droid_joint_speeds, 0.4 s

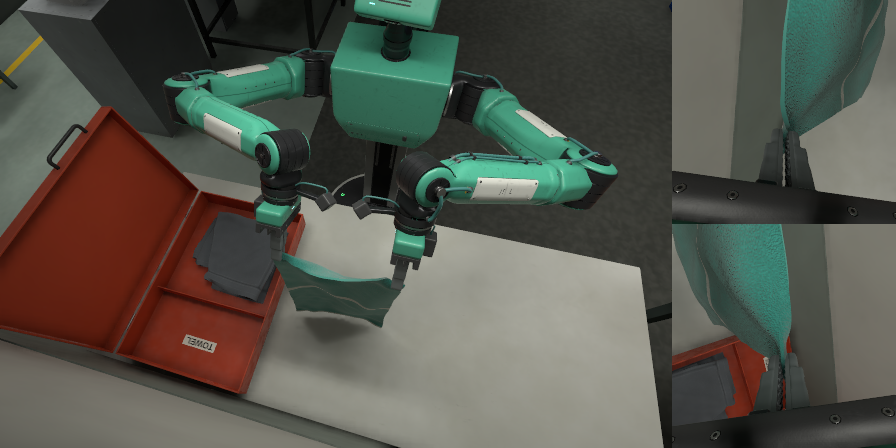R joints 116 28 -86 88 -97 90 -31, 688 -115 1315, 56 -1 -83, 83 1 56, 4. L joints 113 29 -81 88 80 -94 -32, 687 125 1316, 55 1 -83, -83 0 -55, 4. Torso joints 657. Base. Camera 898 87 1944, -42 -15 -89, -26 96 -4

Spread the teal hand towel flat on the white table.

[-0.08, -0.15, -0.04, -0.42, -0.17, -0.22, -0.24, 1.00, -0.07, -0.13, -0.05, -0.38, -0.19, 0.24, -0.23, 1.00, -0.003, 0.000, 0.000, 0.000]
